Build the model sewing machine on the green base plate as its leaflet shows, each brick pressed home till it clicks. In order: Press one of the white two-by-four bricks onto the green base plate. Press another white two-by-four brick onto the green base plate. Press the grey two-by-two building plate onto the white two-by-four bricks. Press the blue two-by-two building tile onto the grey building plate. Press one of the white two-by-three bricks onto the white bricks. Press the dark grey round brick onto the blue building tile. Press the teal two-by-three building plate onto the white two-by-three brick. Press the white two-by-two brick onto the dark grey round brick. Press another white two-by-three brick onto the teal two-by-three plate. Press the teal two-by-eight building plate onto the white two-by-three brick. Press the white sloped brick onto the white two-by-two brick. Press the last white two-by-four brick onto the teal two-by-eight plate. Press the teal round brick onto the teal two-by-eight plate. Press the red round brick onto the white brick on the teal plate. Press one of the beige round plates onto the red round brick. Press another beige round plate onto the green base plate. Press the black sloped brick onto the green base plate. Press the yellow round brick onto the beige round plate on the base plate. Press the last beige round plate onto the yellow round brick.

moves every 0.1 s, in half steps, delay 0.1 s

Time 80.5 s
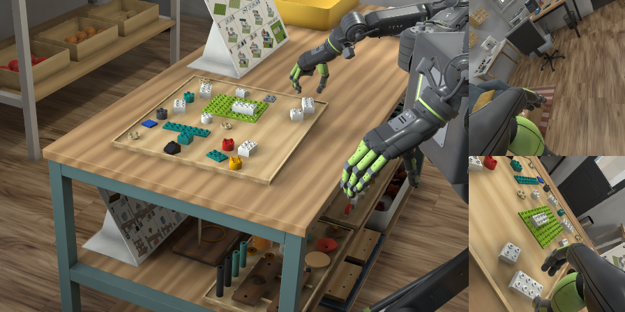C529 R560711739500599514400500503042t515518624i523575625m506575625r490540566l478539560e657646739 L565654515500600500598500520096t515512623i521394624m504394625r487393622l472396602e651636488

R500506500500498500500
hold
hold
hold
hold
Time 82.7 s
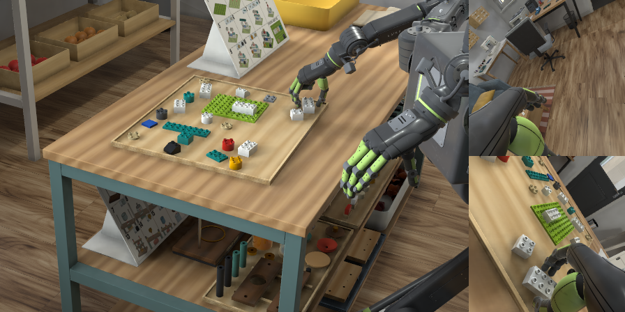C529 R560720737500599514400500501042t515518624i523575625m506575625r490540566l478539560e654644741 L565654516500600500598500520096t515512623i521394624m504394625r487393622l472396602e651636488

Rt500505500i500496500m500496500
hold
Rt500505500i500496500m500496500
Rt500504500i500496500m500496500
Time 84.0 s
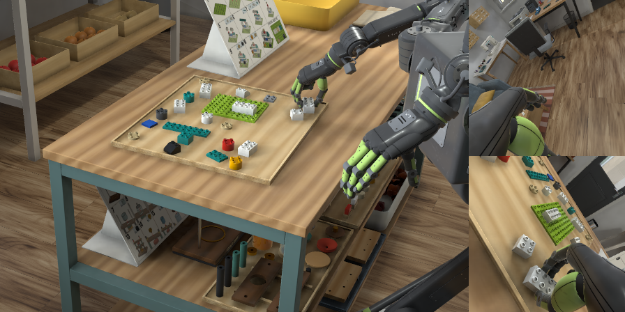C529 R560720737500599514400500501026t516527624i523568625m506568625r490540563l479540557e654644741 L565654516500600500598500520096t515512623i521394624m504394625r487393622l472396602e651636488

R487482499500510500500r500500497l500500498e487482505
R473472498499516498500t502529489r500501497l500500498
R459474494499524498500
R450482494500532500500m499485494r500501497l500501498
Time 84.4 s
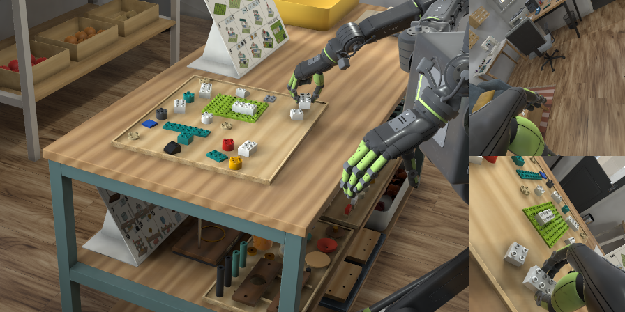C529 R555715737502599513401500513026t516527624i523568625m506568625r490540559l479540553e648643743 L565654515500600500598500520096t515512623i521394624m504394625r487393622l472396602e651636488

R447486497503536501500
R450488498503538501500
R454490497500538500500r500501499l500501499
R457492495500536500500
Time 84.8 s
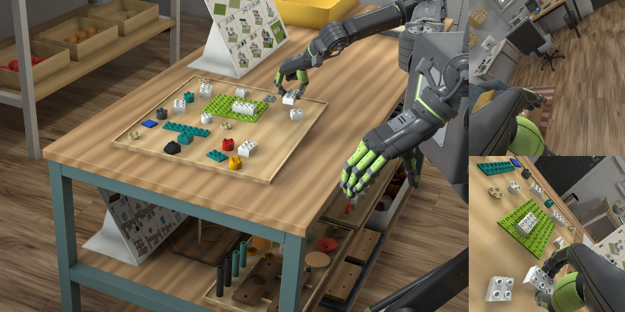C529 R546713736505599513407500537026t515527624i523568625m506568625r490541557l478541552e638648748 L565654516500600500598500520096t515512623i521394624m504394625r487393622l472396602e651636488

R457492495500536500500
R457494495500536500500r500502499
R460494496502536499500
R462494496502536499500
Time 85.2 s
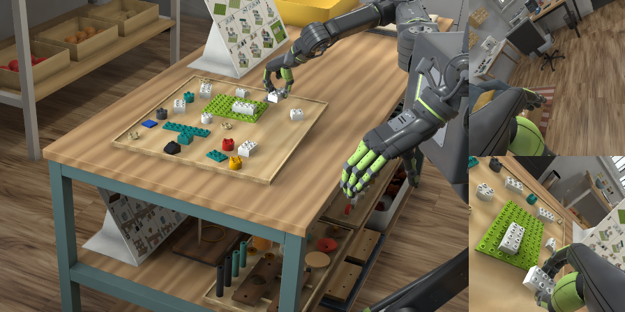C529 R536711735509599511423500564026t515527624i523568625m506568625r490543556l478542551e617651751 L565654516500600500598500520096t515512623i521394624m504394625r487393622l472396602e651636488

R462494496500536500500
R462492496500536500500
R463492497500536500500
R463494497500536500500
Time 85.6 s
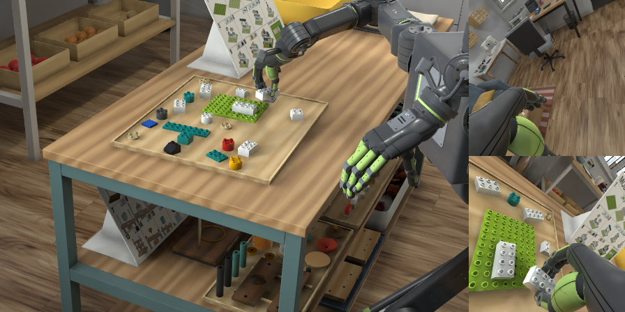C529 R529710734511599508441500581026t515527624i523568625m506568625r490543556l478542551e605652751 L565654516500600500598500520096t515512623i521394624m504394625r487393622l472396602e651636488

R463494497502536499500
R462494496501536497500
R462492496500536500500
R463492497500536500500e439496477 Le500500500
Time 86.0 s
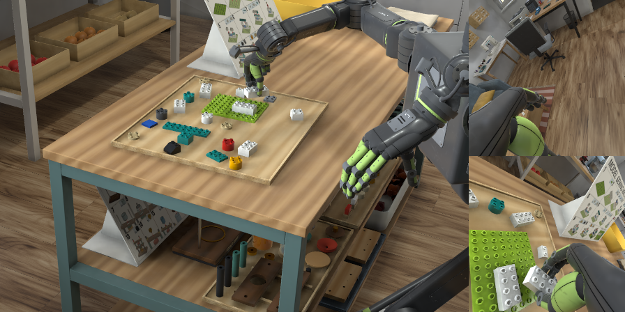C529 R519709734514599504469500595026t515527624i523568625m506568625r490543556l478542551e586654746 L565654516500600500598500520096t515512623i521394624m504394625r487393622l472396602e651636488

R463492497500536500500
R460492496502534499500
R460494496502534499500
R458494497500536500500
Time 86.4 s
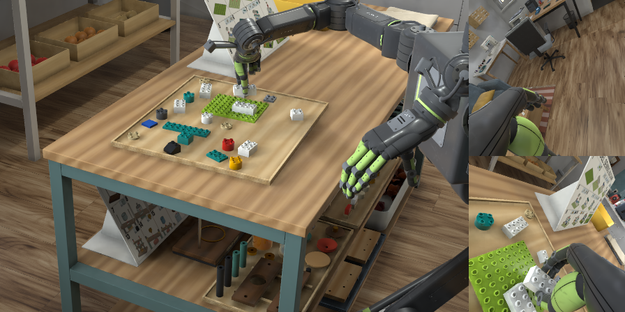C529 R511707733515599501496500600026t515527624i523568625m506568625r490543556l478542551e573653740 L565654516500600500598500520096t515512623i521394624m504394625r487393622l472396602e651636488

R456496498500536500500
R454500497501536502500
R455510496501536502500
R460524496500532500500
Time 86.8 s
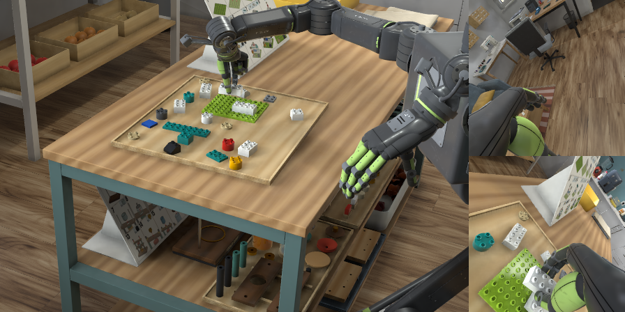C529 R500708732514599496524500597026t515527624i523568625m506568625r490543556l478542551e560654730 L565654515500600500598500520096t515512623i521394624m504394625r487393622l472396602e651636488

R476534499500522500500
R491536499501512502500
R500522500501506502500
R503506501
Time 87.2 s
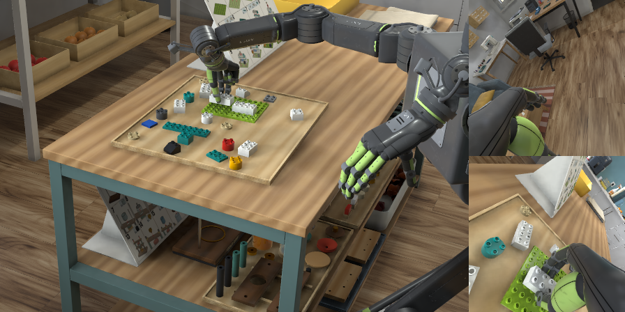C529 R497715731514599494536500593026t515527624i523568625m506568625r490543556l478542551e555657725 L564654515500600500598500520096t515512623i521394624m504394625r487393622l472396602e651636488

hold
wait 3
R503496501
R504496500t501528489
hold
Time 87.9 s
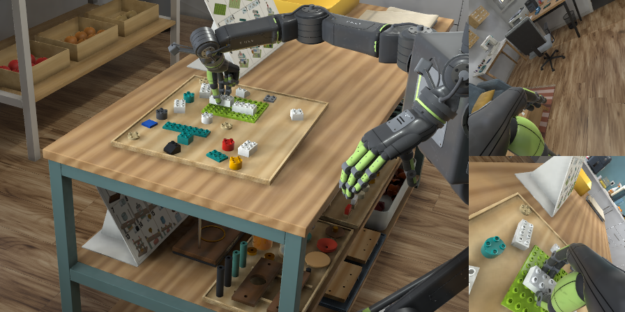C529 R497715732513599495536500593026t515527624i523568625m506568625r490543556l478542551e556657725 L565654515500600500598500520096t515512623i521394624m504394625r487393622l472396602e651636488

hold
hold
R505500496
R506500493502498499500
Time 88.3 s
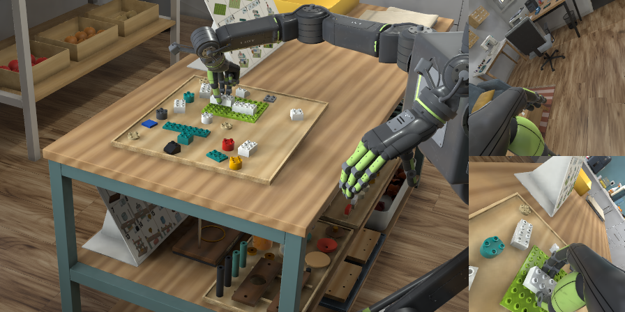C529 R497715731513599495536500593026t514527624i523568625m506568625r490543556l478542551e556657725 L565654515500600500598500520096t515512623i521394624m504394625r487393622l472396602e651636488

R505504496
R504506499
R502504499
hold
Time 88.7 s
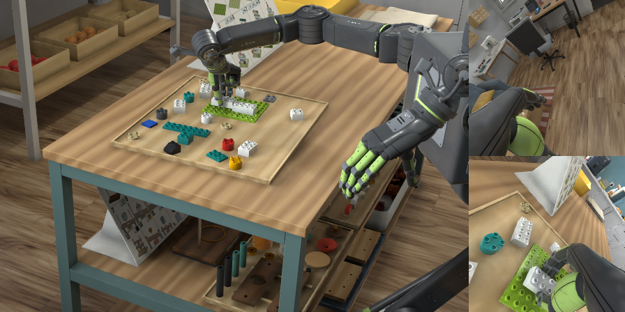C529 R498716731514599496535499594026t514527624i523568625m506568625r490543556l478542551e556658725 L565654515500600500598500520096t515512623i521394624m504394625r487393622l472396602e651636488

hold
R502498499502502499500
R502500499502504499500t503529490
R500502500
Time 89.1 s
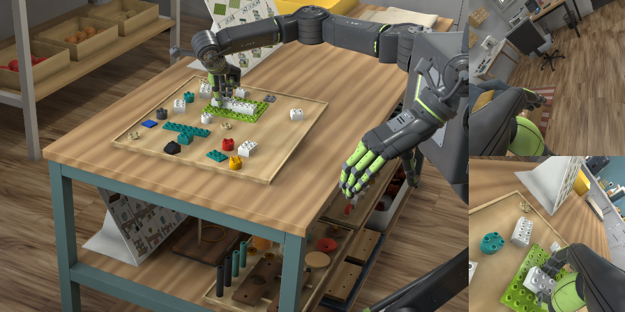C529 R498717731514599496536499593026t514527624i523568625m506568625r490543556l478542551e556658725 L565654515500600500598500520096t515512623i521394624m504394625r487393622l472396602e651636488

R500504500
R502510499
R502518499
R502526499
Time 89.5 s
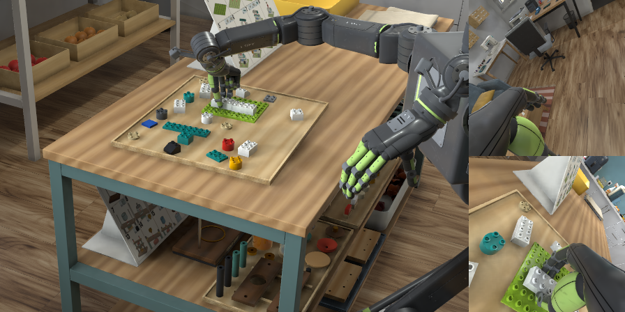C529 R498717731514599496537498593026t514527624i523567625m506568625r490543556l478542551e555658724 L565654515500600500598500520096t515512623i521394624m504394625r487393622l472396602e651636488

R502534499
Rt504530489
R502526499
R502514499
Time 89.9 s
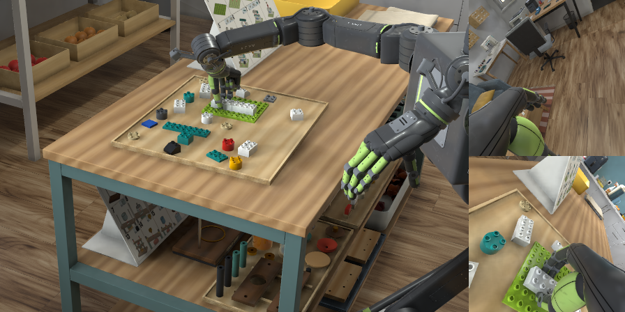C529 R498718731513599497537498593025t514527624i523567624m506567624r490543556l478542551e555659724 L565654515500600500598500520096t515512623i521394624m504394625r487393622l472396602e651636488

R502502499
R502502499
R502502499
hold
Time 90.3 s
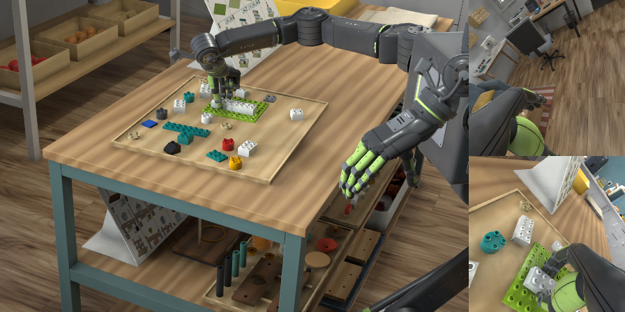C529 R498718731514599496537498593026t514527624i523567625m506567624r490543556l478542551e555658724 L565654515500600500598500520096t515512623i521394624m504394625r487393622l472396602e651636488

hold
R502500499t503523492i499489497m500489496
R502496499t501508498i500496499m500496499
R502480499t500499500i500501500m500501500
R500464500t500497500i500503500m500503500
R501460502t500496500i500505500m500505500
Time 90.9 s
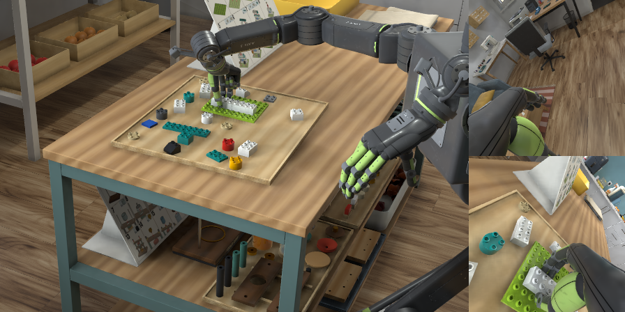C529 R498716730514599496537498593029t514525624i523569625m506569625r490543556l478542551e556658725 L565654516500600500598500520096t515512623i521394624m504394625r487393622l472396602e651636488

R503464501t500493500i500508500m500507500r500498504l501498502e501478504
R503478501t500495500i500505500m500504500r500499503l500499503e501482502
Ri500501500r500498507l500498506
Rt501500500r500499504
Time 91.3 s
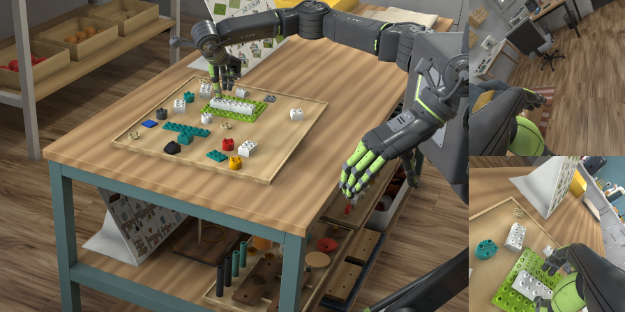C529 R498710731514599496537499593042t514519624i523576625m506575625r490542559l478540554e556654725 L565654515500600500598500520096t515512623i521394624m504394625r487393622l472396602e651636488

Rl500500503
Ri500500501r500500502l501500501
Rt500497501i500505502m500496498
R502498499t500487502i498515502m499481487r500500502
Rt500478501i496523500m499473471r500500502l500499501
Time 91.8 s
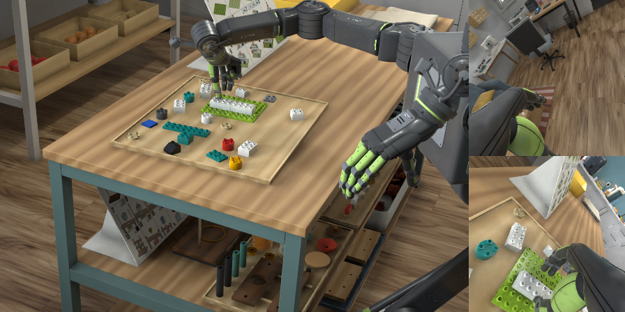C529 R498710731514599496537499593043t515517625i523578626m506572623r490541564l479539558e556654725 L565654515500600500598500520096t515512623i521394624m504394625r487393622l472396602e651636488

Rt500477499i494521498m500475457
Rt500481497i494517496m501487468l500500502
Rm501497481
Rm500500492
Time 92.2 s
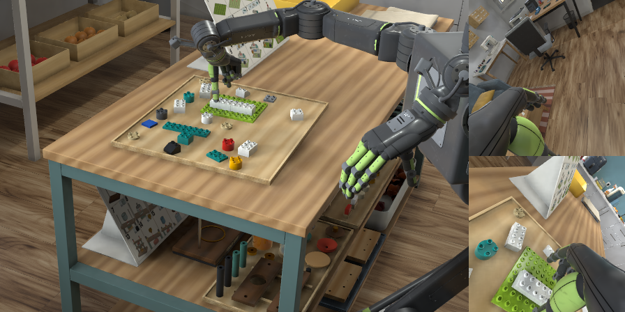C529 R498710731514599496537499593068t515491624i517603624m506543580r490541566l479539559e556654725 L565654515500600500598500520096t515512623i521394624m504394625r487393622l472396602e651636488

Ri499501500
Rm500500498
hold
R503498501501498502500t500505501i500490502
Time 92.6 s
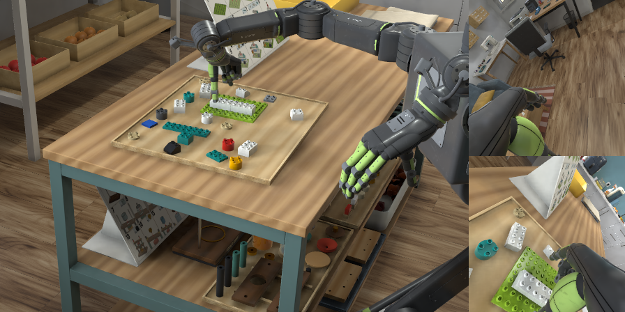C529 R498710731514599496537499593072t515488623i515606623m506544574r490541566l479539560e556654725 L565654515500600500598500520096t515512623i521394624m504394625r487393622l472396602e651636488

R513500506501490502500t500512502i500488502
R524500512501480504500t500513501i500487501
R528502517500472504500t500511498i500488493
R531502518500468504500t500510492i500489488
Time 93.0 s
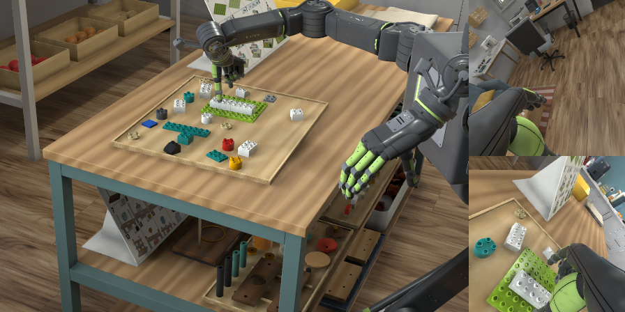C529 R501710732512599498526498596053t515500625i515592626m506544574r490541566l479539560e562654732 L565654515500600500598500520096t515512623i521394624m504394625r487393622l472396602e651636488

R530502516500466506500t500512486i501489483
R529500514500464506500t501511485i501491488
R529500514500464506500t501508490i501497494
R527502513498466505500t500505495i500497499
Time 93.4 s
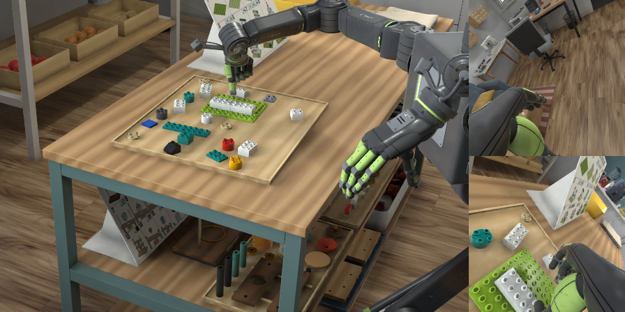C529 R507711736509600501503499600032t516513612i516577609m506544574r490541566l479539560e572653739 L565654516500600500598500520096t515512623i521394624m504394625r487393622l472396602e651636488

R525502514498466505500t500503498
R524502512498466505500t500501499i500497499r500499500
R524502512498464505500t500501500i500499500
R524500512498464505500t500501500
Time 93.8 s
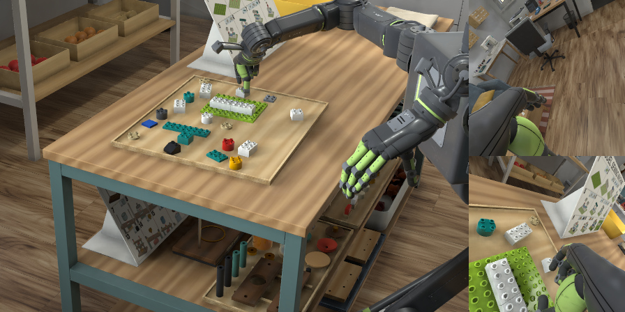C529 R512712739504600502477499597026t516518607i516575608m506544574r490541566l479539560e585653746 L565654516500600500598500520096t515512623i521394624m504394625r487393622l472396602e651636488

R525500514498466505500i500501500
R522502513498466505500
R522502513498466505500
R524500512496464506500
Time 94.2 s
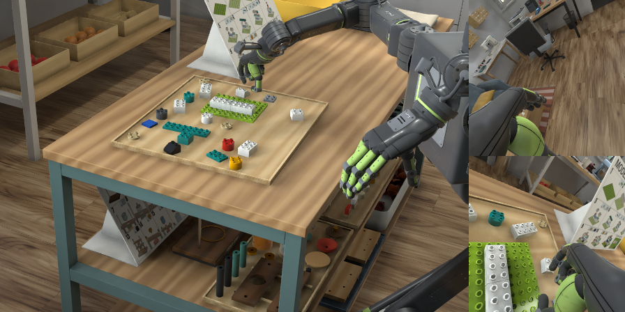C529 R517713742500600501452499587025t516519607i516575607m506544574r490540566l479539560e599653750 L565654516500600500598500520096t515512623i521394624m504394625r487393622l472396602e651636488

R524500512495464504500
R525502514495466504500e566502504
R523504515495466504500e561504502
R524504517495466504500e560500500
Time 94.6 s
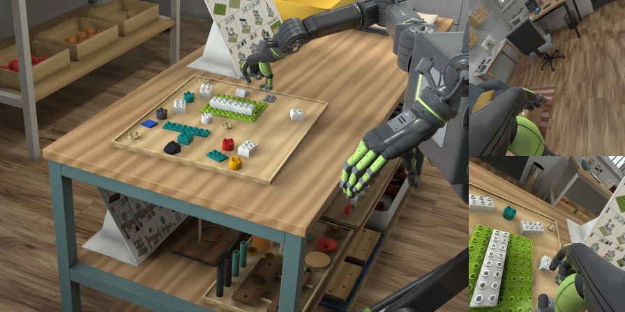C529 R523713745496600497428500569025t516519607i516575607m506544574r490540566l479539560e617653751 L565654516500600500598500520096t515512623i521394624m504394625r487393622l472396602e651636488

R526504516494464502500e556498495
R527504515494464502500
R528506517494466502500
R526508518494470502500
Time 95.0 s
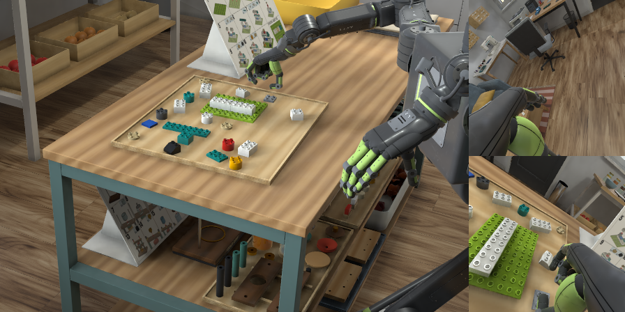C529 R528714748496600492413500550025t516519607i516575607m506544574r490540566l479539560e626652751 L565654516500600500598500520096t515512623i521394624m504394625r487393622l472396602e651636488

R520514514496476501500
R514518509498484501500
R509512505498492501500
hold
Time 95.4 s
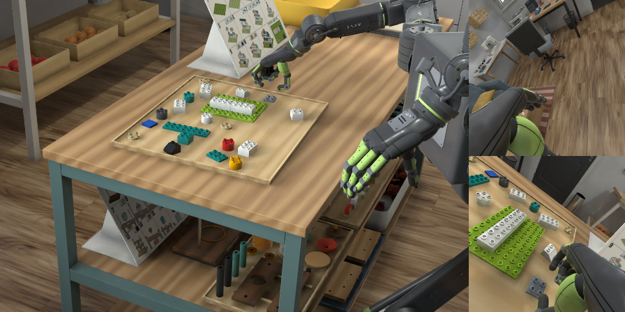C529 R533717751496599488406500533025t516519607i516575607m506544574r490540566l479539560e631651750 L565654516500600500598500520096t515512623i521394624m504394625r487393622l472396602e651636488

hold
hold
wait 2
R495500498
hold
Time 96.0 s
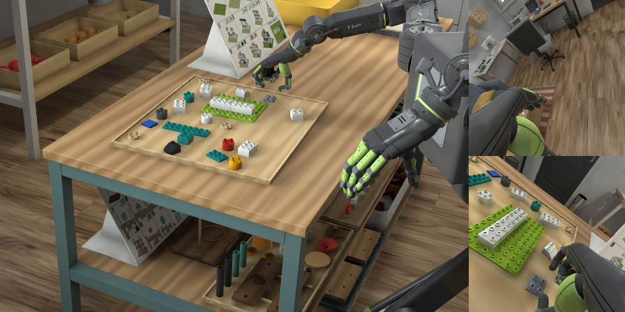C529 R534718751496599488405500532025t516519607i516575607m506544574r490540566l479539560e632651750 L565654516500600500598500520096t515512623i521394624m504394625r487393622l472396602e651636488

hold
hold
R498506494502502499500
R498512490500504500500
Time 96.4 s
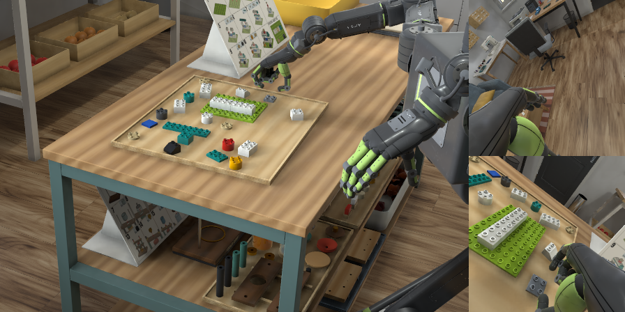C529 R533718751496599488405500532025t516519607i516575607m506544574r490540566l479539560e631651750 L565654516500600500598500520096t515512623i521394624m504394625r487393622l472396602e651636488

R499522492
R499526496
R497526499
R500520500e496508501
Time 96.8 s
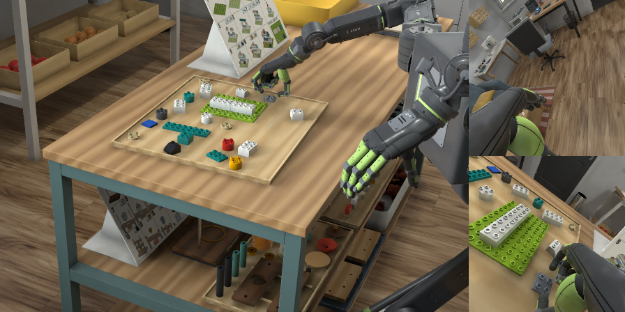C529 R533722750496599488406500534025t516519607i516575607m506544574r490540566l479539560e630651750 L565654516500600500598500520096t515512623i521394624m504394625r487393622l472396602e651636488

R499510498
hold
hold
hold
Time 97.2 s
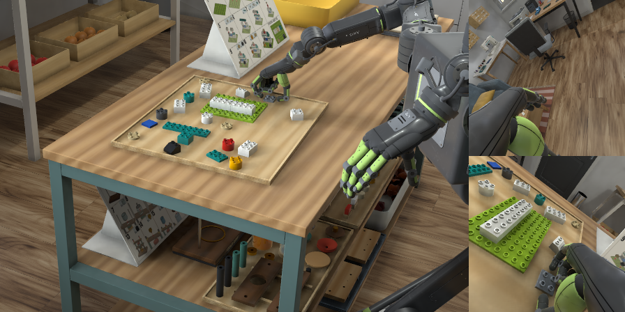C529 R533725750496599488406500534025t516519607i516575607m506544574r490540566l479539560e629652750 L565654516500600500598500520096t515512623i521394624m504394625r487393622l472396602e651636488

Rt501510499i501490500
Rt500502499i500498499m500500499l500500499
Rt500502499i500497500m500499500l501500500
R500500500t501505500i501495500m500499500
Rt500498500i500497500m500500499l500500499
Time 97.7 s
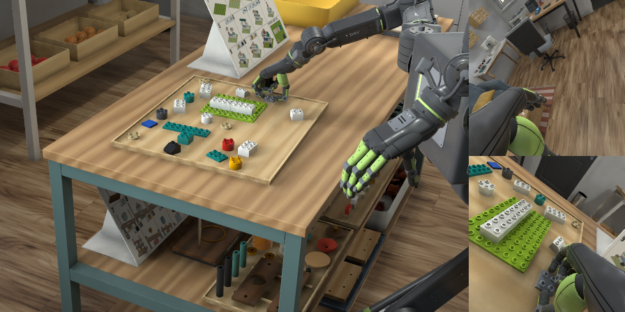C529 R533725750496599488406500534019t516523606i517571607m506544574r490540566l479539559e629652750 L565654516500600500598500520096t515512623i521394624m504394625r487393622l472396602e651636488

Rt500501500i500497500m500501500l499500500
Rt500499500
Rt501503499i501497499m500500499r500501498l500500499
Rm500500497r500500497l501501497
Rt500504499i500496499
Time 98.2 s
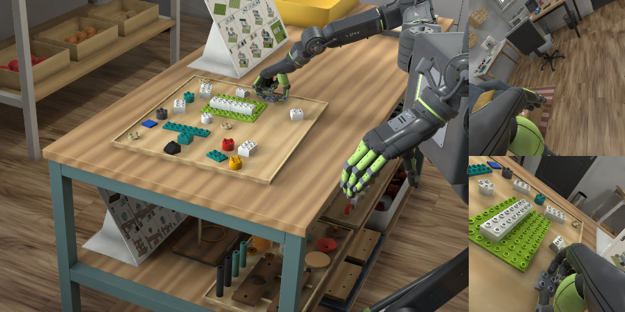C529 R533725750496599488406500534016t517524606i517567607m506544574r490540565l478539559e629652750 L565654516500600500598500520096t515512623i521394624m504394625r487393622l472396602e651636488

Rt500504499i500495499m500500497r500500497l501501497
Rm500500497r500500497
Rm500500497l500500498
R497496499m500500497r500500497l500500498
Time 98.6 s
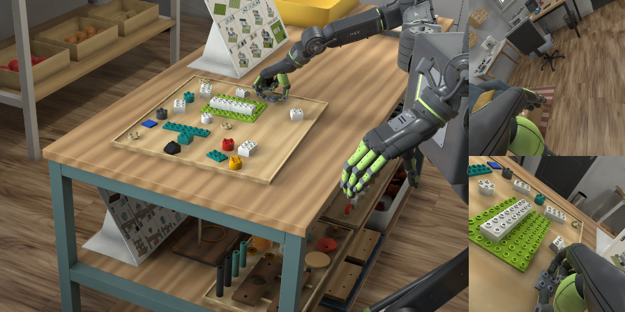C529 R533725750495599488406500534016t517525607i517567608m506544569r491540561l479540555e629652750 L565654516500600500598500520096t515512623i521394624m504394625r487393622l472396602e651636488

R497490499
R497480499t500504498m500500497r499501497l500501498
R499472498
R500468500m500500497l500501498
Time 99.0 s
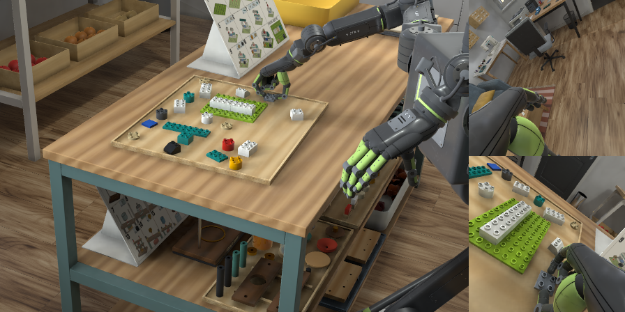C529 R533723750496599488406500534015t517525607i517567608m506544566r490540558l479541553e630651750 L565654516500600500598500520096t515512623i521394624m504394625r487393622l472396602e651636488

R498470501
R497478499m500501498r500501499
R499490498
hold
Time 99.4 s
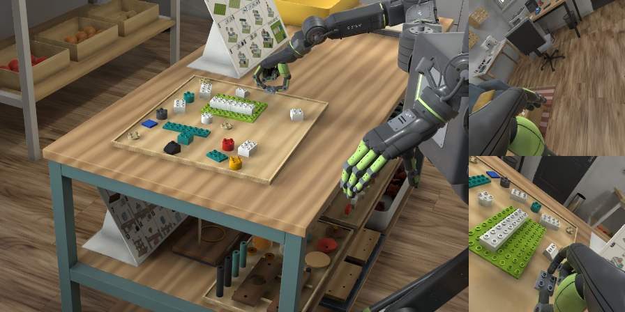C529 R533717750495599488406500534015t517525607i517567608m506544563r490541557l478542552e631651750 L565654516500600500598500520096t515512623i521394624m504394625r487393622l472396602e651636488

Ri501494497r500502499
hold
R492490490
R483476474498500501500
